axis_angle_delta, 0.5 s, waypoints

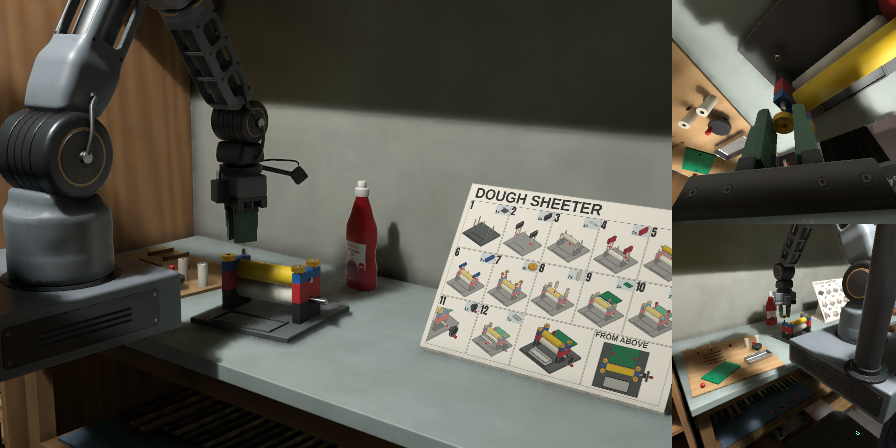R 425 35 132, 0 0 -100, -35 -94 0, 20. Base. Camera -605 -1067 483, 74 64 -22, 66 -75 0

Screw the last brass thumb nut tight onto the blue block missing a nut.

position: 0.3 -0.1 -1.8; rotation: -0.39 -0.77 0.51 0.1; gripper: 1.1
base: 0.0 0.0 0.0
